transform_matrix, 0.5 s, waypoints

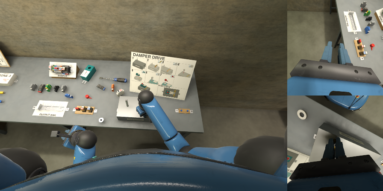R 394 -26 97, 0 0 -100, -50 86 0, 9. L 260 377 204, 26 72 -64, 94 -34 0, 22. Base. Camera 95 -3 881, 49 -2 -87, -4 -100 0
right matrix: -0.865 -0.502 -0.002 0.394 -0.502 0.865 0.003 -0.026 0.000 0.004 -1.000 0.097; gripper: 0.009
left matrix: 0.221 0.941 0.257 0.260 0.603 -0.339 0.722 0.377 0.767 -0.005 -0.642 0.204; gripper: 0.022
base: 0.000 0.000 0.000

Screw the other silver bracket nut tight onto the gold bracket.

right matrix: -0.790 0.613 -0.003 0.396 0.613 0.790 0.002 -0.017 0.003 0.000 -1.000 0.097; gripper: 0.000
left matrix: 0.221 0.941 0.257 0.260 0.603 -0.339 0.722 0.376 0.767 -0.005 -0.642 0.204
